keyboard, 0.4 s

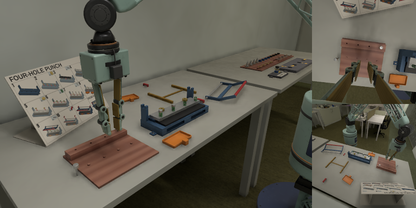R -144 372 710, 2 100 1, 71 -2 71, 30. Base. Camera 486, 0 39 92, 100 0 0

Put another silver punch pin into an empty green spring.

> a68 f13 s77
